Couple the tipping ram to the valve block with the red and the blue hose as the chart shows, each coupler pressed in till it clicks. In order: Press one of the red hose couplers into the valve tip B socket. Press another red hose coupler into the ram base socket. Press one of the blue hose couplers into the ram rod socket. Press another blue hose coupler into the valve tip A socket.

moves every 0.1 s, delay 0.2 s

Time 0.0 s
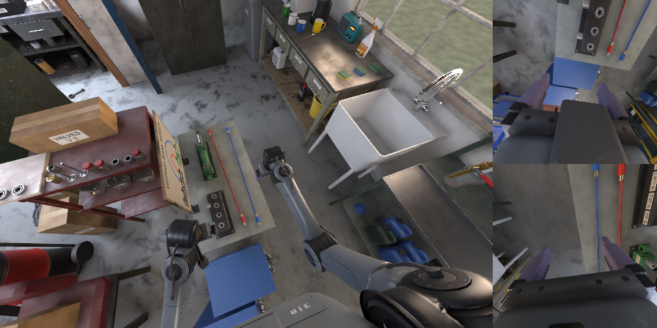C565 R528698327500600500405500468094e563651243 L459676255500600500595500532094e452651170

hold
R505501501502497499500 L503507498502503500500
R514504503505492498500 L507517495506509500500
R523507503507486497500 L511526490509514500500
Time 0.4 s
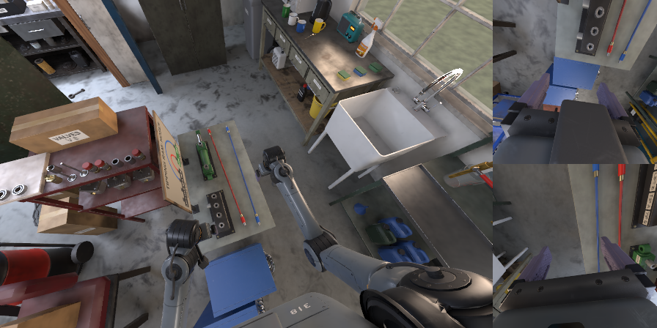C565 R528698327501600501406501466094e563651243 L459677255500600501595500531094e451651169

R529508504508483495500 L515532488512518499500
R534508505509480494500 L517536487513521500500
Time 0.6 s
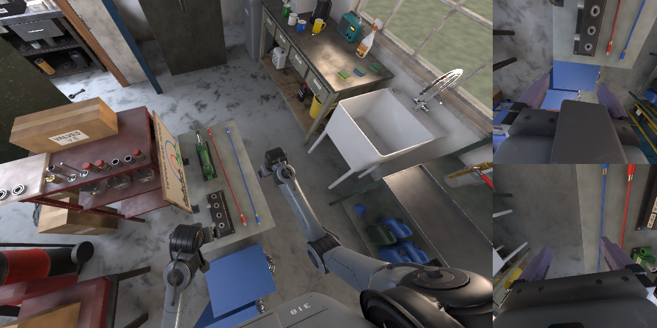C565 R533700328502600507410505456094e567651241 L462682253500600508598498520094e450649162

R538508505509477492500 L520537486512523501500
R540508504508475490500 L523536484510524501500
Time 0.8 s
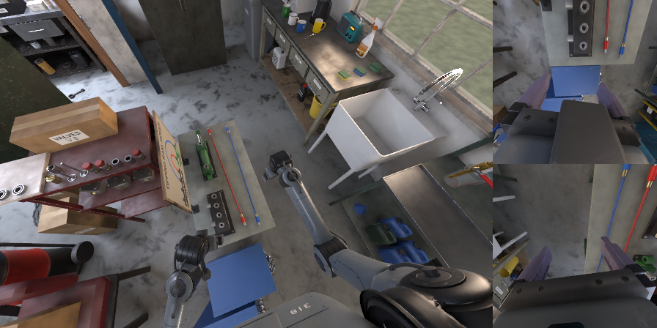C565 R541702329506599514418513444094e574652238 L465690250502598517600497504094e446645153

R542507503507473488500 L525535482508525501500
R543506502505473486500 L525531480504524501500
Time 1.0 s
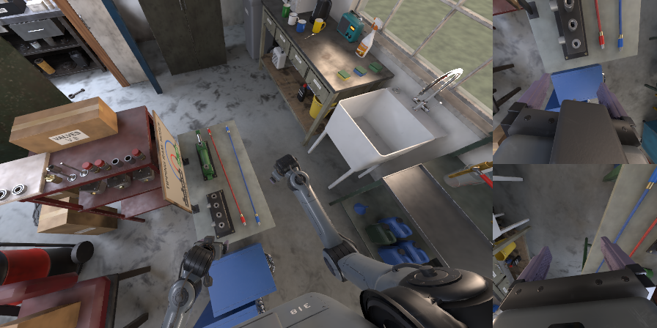C565 R550703330510597522432523430094e582651236 L470698247505597524599498486094e434642150

R544505500503473484500 L526527478501523501500
R545504498501472482500 L528520479498522501500
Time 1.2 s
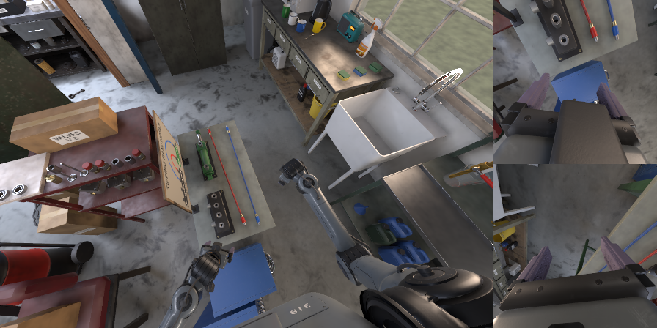C565 R559705330515595529451532419094e593649235 L476706242508596526595500467094e423640153

R543502496499472481500 L527513479495521502500
R540500495498474482500 L527506480494519502500
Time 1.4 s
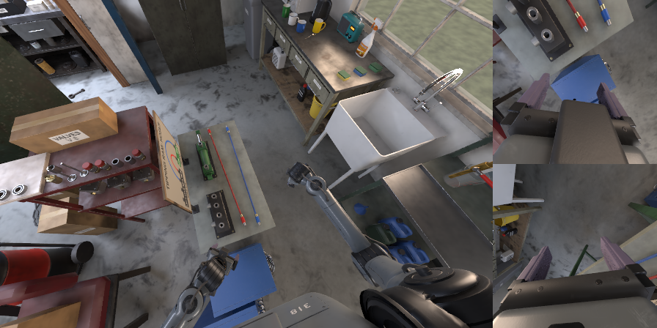C565 R567706330520593532468537413094e599647235 L480710239511596524590501455094e420639154

R537500494498475483500 L524502482493517501500
R531499494497478485500 L521499484492514501500
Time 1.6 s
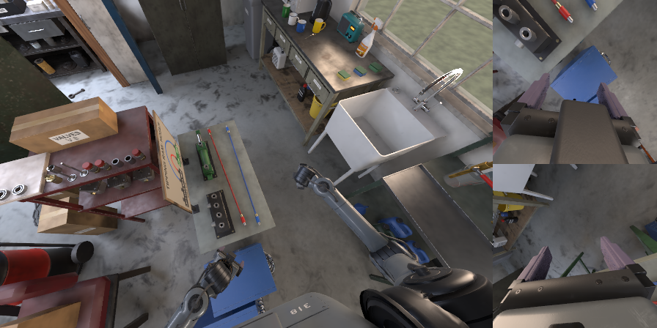C565 R579706329527589537499539408094e615638237 L488712233513598517579500439094e422641157

R525498495497482488500 L519497487493511501500
R515499497498489492500 L510497492496507501500
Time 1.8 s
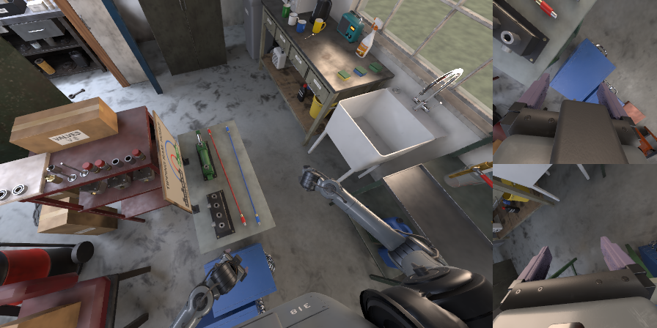C565 R586706327531586541521536409094e624631240 L493712229514599509572497431094e429643155

L504498496
L500499499
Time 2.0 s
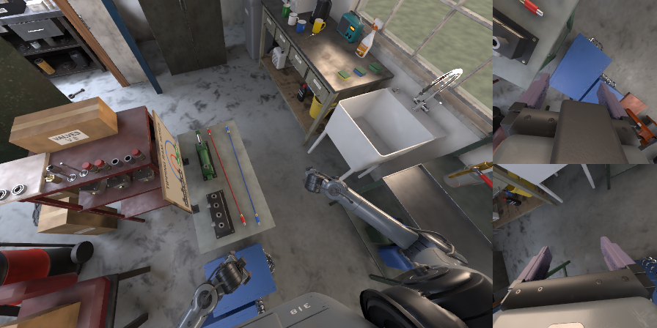C565 R590705327533584542532533411094e628626242 L496711228514599505568495427094e433644155

R500500500500500500500
hold
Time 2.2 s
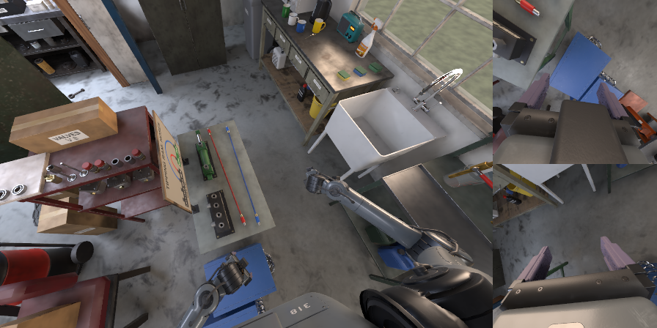C565 R590705326533584542532532411094e628626242 L495711227513599505567495426094e433644155

R500500500
B501499502
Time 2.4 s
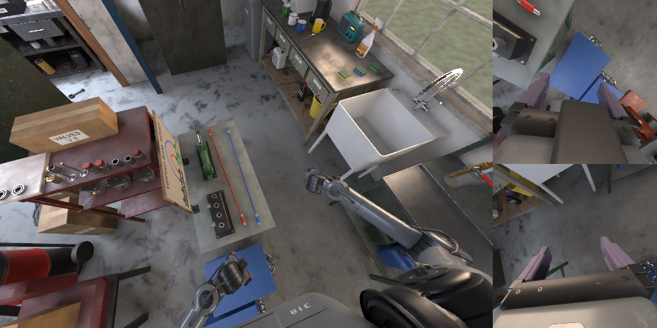C565 R590705327533584542532532411094e629626242 L496711227513599505568495426094e433644155

B503496508
B505492517
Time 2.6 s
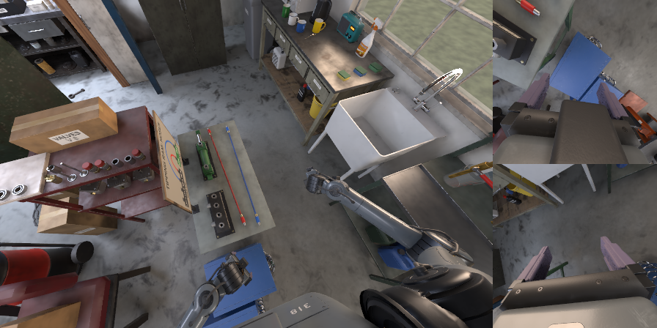C565 R589706327533584542532532411094e629626242 L496711227513599505568495427094e433644155

B508488526
B511485534
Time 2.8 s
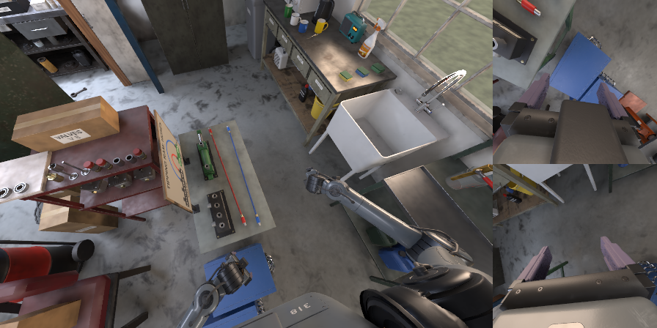C565 R588705329532584543534532411094e629626245 L496711228513599505569495428094e435644154

B514482541
B517478548
